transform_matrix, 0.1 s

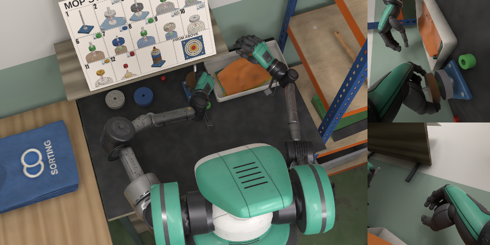R 710 -119 134, 62 71 -34, 27 21 94, 20, tips 15 29 124, 21 64 125, 4 65 125, -12 64 122, -28 67 109. L 628 57 74, 70 43 -57, -53 85 -1, 46, tips 16 -6 124, 15 -89 125, 6 -45 63, -10 -43 56, -22 -42 50. Base. Camera -278 143 1709, 41 -1 -91, -12 -99 -4
right matrix: -0.740 0.271 0.616 0.710 0.670 0.211 0.712 -0.119 0.063 0.939 -0.338 0.134; gripper: 0.020; thumb: 0.015 0.029 0.124; index: 0.021 0.064 0.125; middle: 0.004 0.065 0.125; ring: -0.012 0.064 0.122; little: -0.028 0.067 0.109
left matrix: -0.481 -0.526 0.701 0.628 -0.305 0.850 0.429 0.057 -0.822 -0.007 -0.569 0.074; gripper: 0.046; thumb: 0.016 -0.006 0.124; index: 0.015 -0.089 0.125; middle: 0.006 -0.045 0.063; ring: -0.010 -0.043 0.056; little: -0.022 -0.042 0.050
base: 0.000 0.000 0.000

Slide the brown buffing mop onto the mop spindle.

right thumb: 0.015 0.029 0.125; ring: -0.012 0.065 0.122
left matrix: -0.480 -0.526 0.702 0.628 -0.305 0.850 0.429 0.057 -0.823 -0.008 -0.569 0.074; gripper: 0.032; thumb: 0.016 -0.014 0.124; index: 0.015 -0.080 0.125; ring: -0.011 -0.043 0.056
